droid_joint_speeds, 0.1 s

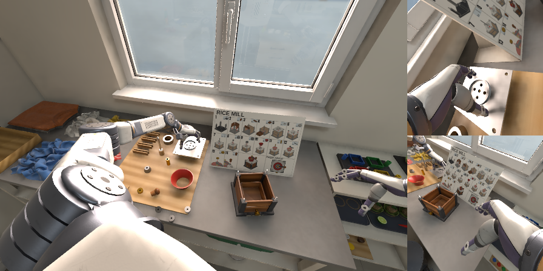R joints 54 21 -39 59 82 -78 -26, 632 -102 223, -34 26 -90, 61 79 0, 96, tips 15 -12 123, 21 106 124, 4 106 125, -13 107 122, -28 104 102. L joints 31 62 -49 55 108 -35 -50, 546 558 61, 1 0 -100, -96 28 -1, 92, tips 15 7 124, 24 -101 126, 7 -100 125, -10 -40 66, -21 -39 60. Torso joints 888. Base. Camera 111 56 753, 53 49 -69, 68 -74 0

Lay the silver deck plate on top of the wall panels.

[0.01, -0.01, 0.00, -0.02, 0.00, 0.00, -0.01, 0.00, 0.000, 0.000, 0.000, 0.000, 0.000, 0.000, 0.000, 0.000, 0.000, 0.000, 0.000, 0.000, 0.000, 0.000, 0.000, 0.01, -0.01, 0.00, -0.01, 0.00, -0.01, 0.00, 0.04, 0.000, 0.000, 0.000, 0.000, 0.000, 0.000, 0.000, 0.000, 0.000, 0.000, 0.000, 0.000, 0.000, 0.000, 0.000, 0.000, 0.000, 0.000, 0.00]
